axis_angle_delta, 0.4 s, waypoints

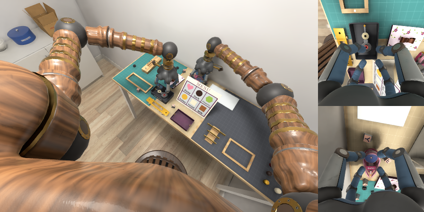R 816 -69 44, -1 1 -100, -52 85 2, 58, tips 0 -36 177, 39 -1 178, 0 42 179, -40 -1 178. L 610 141 103, 0 0 -100, 92 39 0, 49, tips 0 34 179, 34 0 179, 0 -35 179, -34 0 179. Camera 100 22 791, 44 15 -88, 32 -95 0

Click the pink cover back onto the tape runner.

right position: 0.0 -0.3 -1.4; rotation: 0.60 0.02 0.80 0.4; gripper: 4.3; thumb: 0.1 0.9 -0.4; index: -1.9 -0.1 -0.7; middle: -0.9 -2.4 -1.1; ring: 2.2 1.2 -1.0
left position: 0.0 0.0 0.0; rotation: 0.09 -0.17 0.98 0.5; gripper: 4.9; thumb: 0.0 -0.1 0.0; index: 0.0 0.0 0.0; middle: 0.1 0.0 0.0; ring: 0.0 0.0 0.0
